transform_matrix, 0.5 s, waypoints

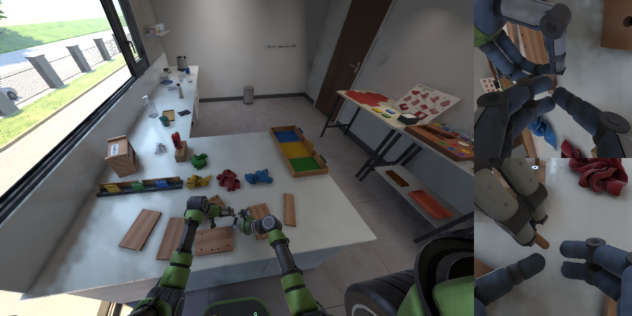R 532 -55 866, 74 37 -56, 55 -82 18, 13, tips 0 -16 130, 12 15 130, -12 14 130. L 535 -20 893, 9 -84 -54, 17 55 -82, 0, tips 0 8 145, 12 -9 147, -12 -4 145. Base. Head -6 43. Camera 116 -9 1710, 72 -7 -69, -10 -99 0
right matrix: 0.393 0.550 0.737 0.532 0.440 -0.816 0.375 -0.055 0.807 0.177 -0.563 0.866; gripper: 0.013; thumb: 0.000 -0.016 0.130; index: 0.012 0.015 0.130; middle: -0.012 0.014 0.130
left matrix: -0.982 0.167 0.089 0.535 0.018 0.550 -0.835 -0.020 -0.189 -0.818 -0.543 0.893; gripper: 0.000; thumb: 0.000 0.008 0.145; index: 0.012 -0.009 0.147; middle: -0.012 -0.004 0.145
base: 0.000 0.000 0.000
head: -0.103 0.756

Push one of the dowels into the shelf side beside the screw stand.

right matrix: 0.665 0.289 0.689 0.511 0.213 -0.957 0.196 -0.134 0.716 0.017 -0.698 0.906; gripper: 0.014; thumb: 0.000 -0.016 0.129; index: 0.012 0.015 0.131
left matrix: -0.880 0.475 -0.034 0.477 0.410 0.720 -0.559 -0.001 -0.241 -0.506 -0.828 0.903; thumb: 0.000 0.004 0.144; index: 0.012 -0.002 0.144
